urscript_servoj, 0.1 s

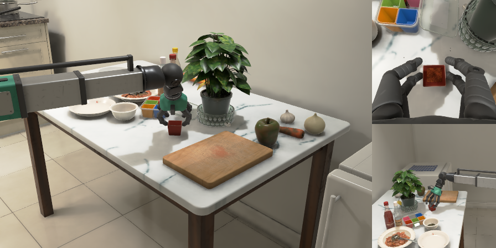R joints -74 136 151 31 -74 25, 166 834 54, -40 40 -83, 71 70 -1, 45, tips 18 -30 147, 18 30 147, -18 32 147, -18 -32 147. Torso joints 688. Camera 1136 -6 588, -67 62 -40, 68 74 0
servoj([-1.2880, 0.136, 0.151, 0.5365, -1.2971, 0.4361])
rq_move(165)
set_thumb([0.018, -0.030, 0.147])
set_index([0.018, 0.030, 0.147])
set_middle([-0.018, 0.032, 0.147])
set_ring([-0.018, -0.032, 0.147])
set_torso([0.688])

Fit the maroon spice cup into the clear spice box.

servoj([-1.2875, 0.135, 0.151, 0.5383, -1.2964, 0.4353])
rq_move(164)
set_thumb([0.018, -0.031, 0.147])
set_index([0.018, 0.031, 0.147])
set_middle([-0.018, 0.030, 0.147])
set_ring([-0.018, -0.029, 0.147])
set_torso([0.710])
